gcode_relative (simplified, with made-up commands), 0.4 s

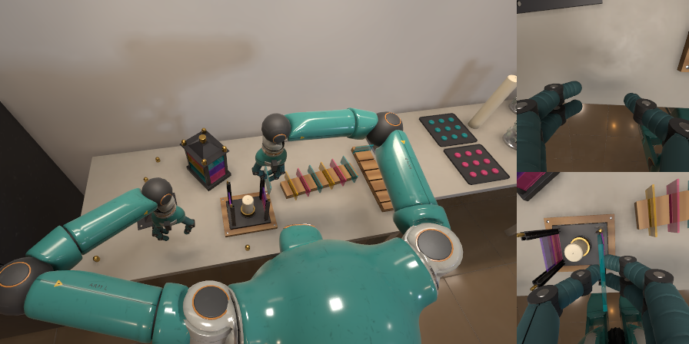R 408 -3 227, 11 0 -99, -8 -100 -1, 0, tips 0 -9 144, 12 7 146, -12 7 146. L 340 312 123, 0 1 -100, -9 -100 -1, 46, tips 0 32 145, 12 -31 147, -12 -31 147. Base. Camera -82 189 953, 57 -19 -80, -27 -96 3

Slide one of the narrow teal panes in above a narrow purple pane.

T1 G91 G1 X-0.4 Y1.2 Z-7.4 A-1.8 B0.2 C-0.2 S0.0
T2 G91 G1 X0.0 Y0.0 Z0.0 A0.0 B0.0 C0.0 S45.9
